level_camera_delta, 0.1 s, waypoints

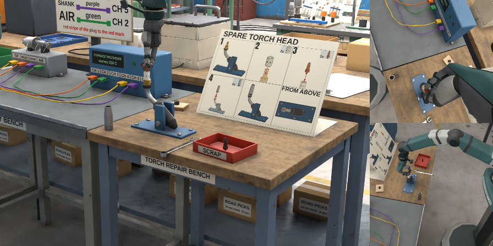R -111 384 1805, -9 80 -60, 12 61 79, 3, tips 12 35 124, 24 57 126, 6 49 123. Base. Camera 582, 0 30 95, 100 -1 0

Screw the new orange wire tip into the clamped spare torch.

R500501498501560499497t508514496i498491497m500498499 B500500501
